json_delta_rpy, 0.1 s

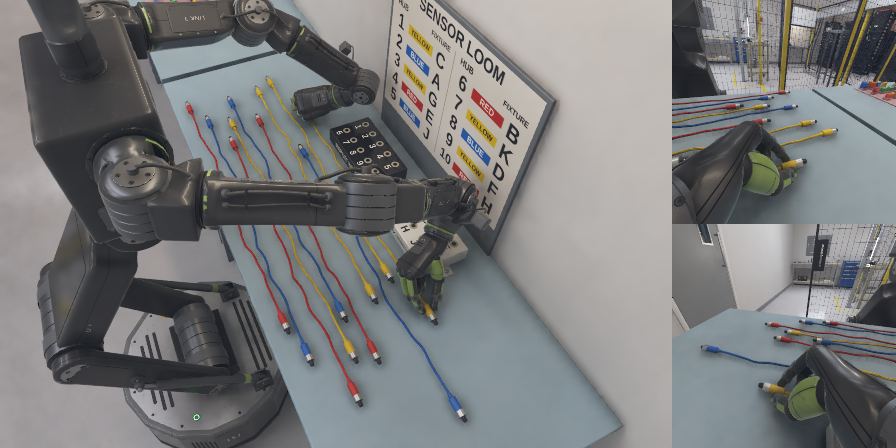R 455 -400 13, -7 -60 -80, -100 2 8, 2, tips 19 34 124, 16 57 126, 6 44 68, -10 40 60, -21 40 54. L 467 262 12, -1 68 -74, 99 -8 -9, 1, tips 19 -35 124, 16 -59 125, 6 -44 68, -10 -40 60, -21 -40 55. Base. Camera 95 -758 896, 26 55 -79, 91 -42 0

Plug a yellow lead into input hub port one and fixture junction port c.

{"right": {"position": {"x": 0.2, "y": 1.0, "z": 3.3}, "grip": 0.00, "middle": {"middle_x": 0.0, "middle_y": 0.1, "middle_z": -1.7}, "ring": {"ring_x": 0.1, "ring_y": 0.9, "ring_z": -1.3}, "little": {"little_x": -0.3, "little_y": 0.8, "little_z": -1.0}}, "left": {"position": {"x": 0.3, "y": -0.6, "z": 3.4}, "grip": 0.00, "middle": {"middle_x": 0.0, "middle_y": -0.1, "middle_z": -1.7}, "ring": {"ring_x": 0.1, "ring_y": -0.9, "ring_z": -1.3}}}
